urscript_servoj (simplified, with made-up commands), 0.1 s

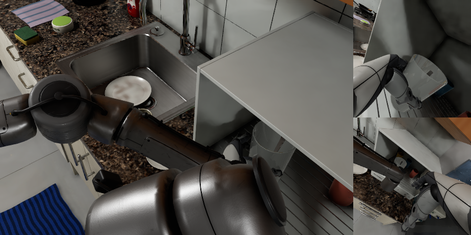R joints 76 65 -34 117 -106 104 -119, 536 -191 381, 0 0 -100, 100 0 0, 104, tips 9 -10 133, 25 112 135, 7 113 135, -11 113 131. L joints 92 9 -96 53 -151 77 1, 852 -51 181, 88 -26 -39, -28 -96 0, 87, tips 10 1 134, 25 -102 136, 7 -101 135, -11 -100 131. Torso joints 822. Camera 372 -318 842, 42 54 -73, 80 -61 0
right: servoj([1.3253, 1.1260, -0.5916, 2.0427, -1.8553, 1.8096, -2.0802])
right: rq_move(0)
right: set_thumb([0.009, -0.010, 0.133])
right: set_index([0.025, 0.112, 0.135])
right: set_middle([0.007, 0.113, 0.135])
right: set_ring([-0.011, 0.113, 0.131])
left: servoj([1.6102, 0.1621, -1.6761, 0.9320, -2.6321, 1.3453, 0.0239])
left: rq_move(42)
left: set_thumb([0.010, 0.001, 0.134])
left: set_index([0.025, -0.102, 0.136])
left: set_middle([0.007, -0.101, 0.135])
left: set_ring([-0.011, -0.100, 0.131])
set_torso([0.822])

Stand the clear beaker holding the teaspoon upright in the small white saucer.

right: servoj([1.3257, 1.1262, -0.5915, 2.0438, -1.8549, 1.8101, -2.0791])
left: servoj([1.6297, 0.1806, -1.6716, 0.9613, -2.6187, 1.3590, 0.0188])
left: rq_move(79)
left: set_thumb([0.010, -0.021, 0.134])
left: set_index([0.025, -0.093, 0.137])
left: set_middle([0.007, -0.093, 0.134])
left: set_ring([-0.011, -0.095, 0.131])
